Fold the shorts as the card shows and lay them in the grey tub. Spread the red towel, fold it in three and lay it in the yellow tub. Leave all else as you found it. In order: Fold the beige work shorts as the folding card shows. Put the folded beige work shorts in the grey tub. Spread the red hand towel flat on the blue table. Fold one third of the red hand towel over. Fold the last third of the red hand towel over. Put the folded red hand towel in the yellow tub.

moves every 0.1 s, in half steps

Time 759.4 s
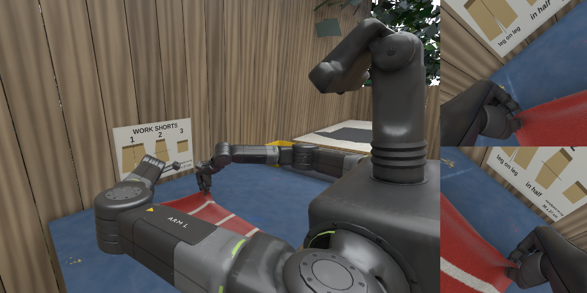C515 R479610469496600504432495573002t513533625i519549625m504550626r487547622l472549609e577565444 L427608438496600505568506427001t515464625i523447626m503451627r487453621l473451609e456556338

B530500501
B523500500
B516500500
B508500500
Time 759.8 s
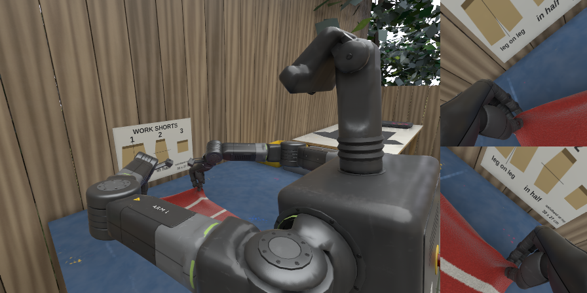C515 R471610477496600504432495573002t513533625i519549625m504550626r487547622l472549609e570565452 L420609445496600504568506427001t515464625i523447626m503451627r487453621l473451609e449556345

hold
hold
hold
hold
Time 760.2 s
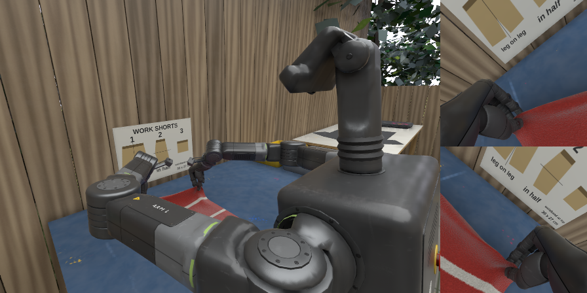C515 R471610477496600504432494573002t513533625i519549625m504550626r487547622l472549609e570565452 L420608445496600505568506427001t515464625i523447626m503451627r487453621l473451609e449556346

hold
hold
hold
R503496497
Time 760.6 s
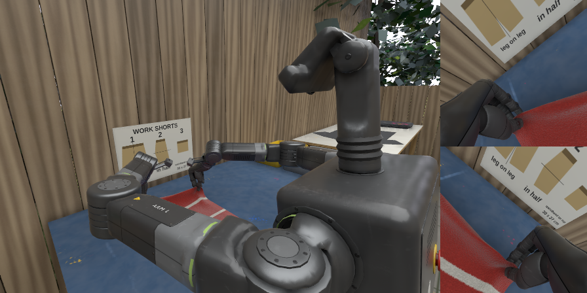C515 R471610477496600504432495573002t513533625i519549625m504550626r487547622l472549609e569565452 L420608445496600505568506427001t515464625i523447626m503451627r487453621l473451609e449556346

hold
hold
E500508
E500525
E500540
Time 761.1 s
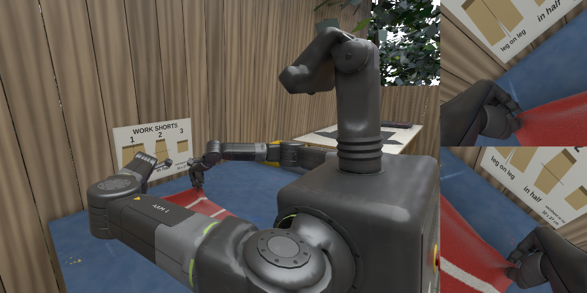C515 R471610477496600504432495573002t513533625i519549625m504550626r487547622l472549609e569565452 L420608445496600505568506427001t515464625i523447626m503451627r487453621l473451609e449556346

E500541
hold
hold
hold
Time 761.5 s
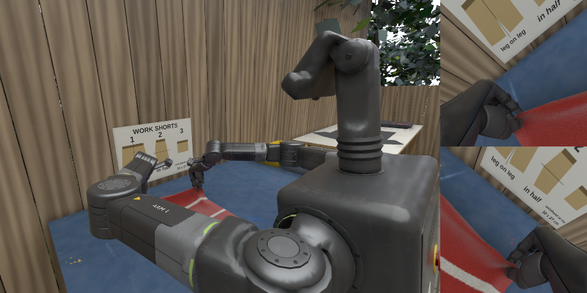C515 R471610477496600504432495573002t513533625i519549625m504550626r487547622l472549609e569565452 L420608445496600505568506427001t515464625i523447626m503451627r487453621l473451609e449556346

hold
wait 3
R500500500 L501500499
R499502501 L500502500
R497506503 L499506501
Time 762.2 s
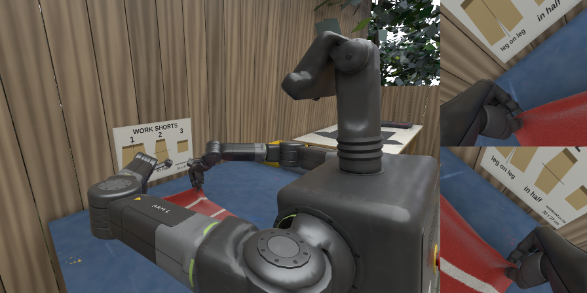C515 R471611478496600504432495573002t513533625i519549625m504550626r487547622l472549609e569565452 L419609446496600505568506427001t515464625i523447626m503451627r487453621l473451609e449557346

R496506504 L499506501
R496506504499500499500 L499508501
R497506503 L499506501
R497506503 L499506501
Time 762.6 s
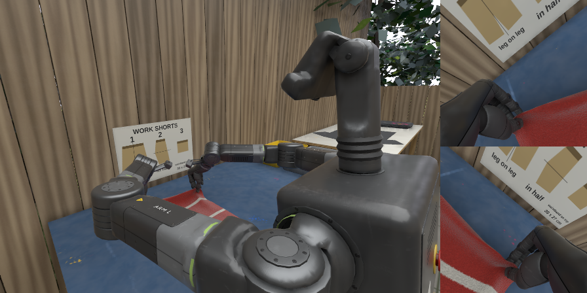C515 R470613479497600503432496573002t513533625i519549625m504550626r487547622l472549609e568566451 L419611446496600505568506427001t515464625i523447626m503451627r487453621l473451609e450558347

R497506503 L497506500
R496506504 L499508499
R496506504 L500508500
R497506503499500499500 L499506501
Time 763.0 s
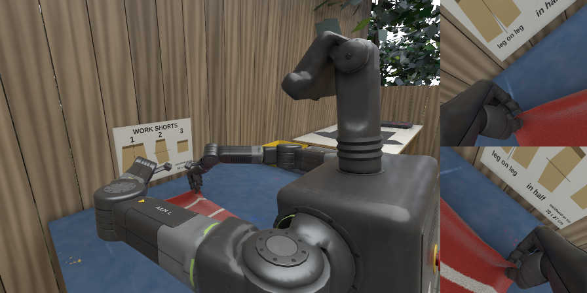C515 R469615480497600503432496573002t513533625i519549625m504550626r487547622l472549609e566567451 L418613447496600505568506427001t515464625i523447626m503451627r487453621l473451609e451559348

R497508503 L499506501
R497506503 L499506501
R496506504 L499506501
R496506504 L499506501
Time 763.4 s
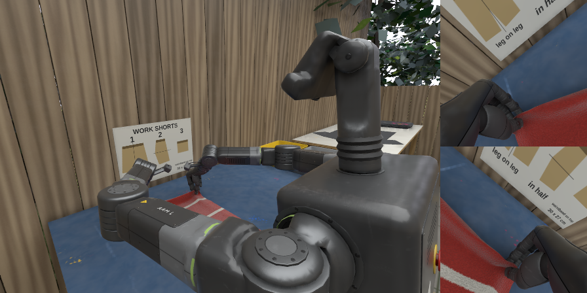C515 R467617481498600502432497573002t513533625i519549625m504550626r487547622l472549609e565568450 L417615448496600504568506427001t515464625i523447626m503451627r487453621l473451609e451560349

R497506503 L497508500
R499506504 L499508501499500499500
R496506504499500499500 L500506500
R496506504 L500506500
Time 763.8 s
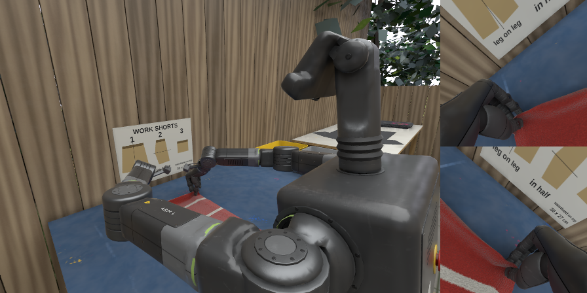C515 R466619482499600502432498573002t513533625i519549625m504550626r487547622l472549609e563569449 L417617448497600504568505427001t515464625i523447626m503451627r487453621l473451609e453562351

R496506504 L497506500
R497506503 L499506501
R499504501 L500502500
hold
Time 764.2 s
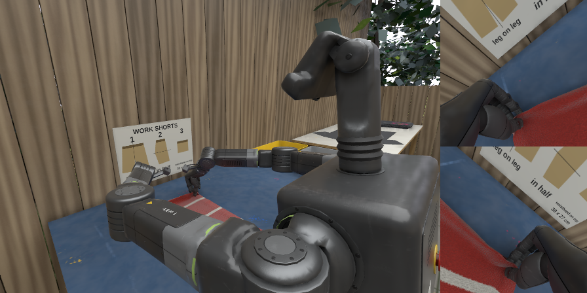C515 R466620483499600502432498573002t513532625i519549625m504549626r487547622l472549609e561569448 L416619449497600504568505427001t515464625i523447626m503451627r487453621l473451609e454563352

hold
R500500500 L500498500
R497500503499500499500t504519493i501493497m500499498r500506501l498506501 Lt501485495i498506497m501501498r500494502l498495501
R496500504t503500499i502513502m500516501r499517502l496518503 L500498500501500501500t500504499i499487501m500484501r499482502l497483502
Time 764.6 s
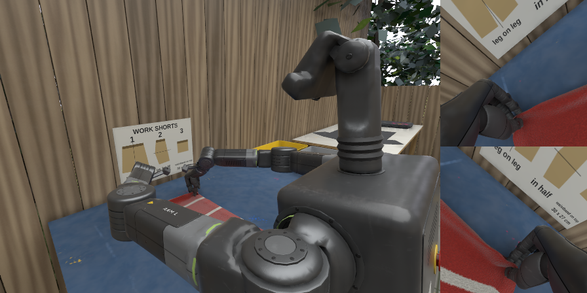C515 R465620484499600501432499573003t513533625i519550625m504551625r487550622l471552610e560569448 L416619449497600504568505427002t515464625i522446626m503449627r487450622l472448610e454563353

R497500503t502483500i502528501m500525500r500528501l499528501 Lt500519500i499480500m500472500r498470501l499474501
R497500503t502478500i501527500m501528500r500525500l501525500 L499496499t500524500i499477500m501478499r500476500l501477500
R497500503t501477500i501522498m501522499r501515499 L500494500i499482499m502487498r502488499l502485499
R497500503499500499500t501483499i501518497m501516498r501510498l502509498 L501494501501500501500i500491499m501492499r502493499l502490498
